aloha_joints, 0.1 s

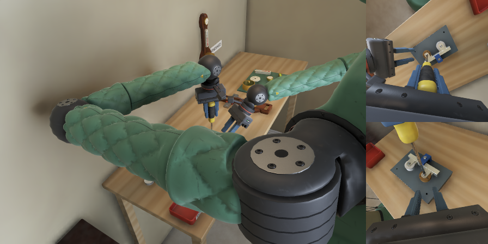R joints 53 58 -82 118 -106 38 -19, 637 -136 72, 19 64 -74, 96 -28 0, 30. L joints 81 23 -94 109 -101 85 -117, 655 -72 194, 0 0 -100, 39 92 0, 29. Torso joints 824. Camera -56 457 848, 69 -38 -61, -55 -83 -10
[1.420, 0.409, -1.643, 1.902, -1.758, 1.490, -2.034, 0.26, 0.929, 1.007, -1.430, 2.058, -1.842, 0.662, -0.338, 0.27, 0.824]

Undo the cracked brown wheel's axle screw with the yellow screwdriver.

[1.414, 0.409, -1.647, 1.900, -1.763, 1.487, -1.959, 0.00, 0.929, 1.007, -1.431, 2.057, -1.842, 0.662, -0.339, 0.27, 0.825]
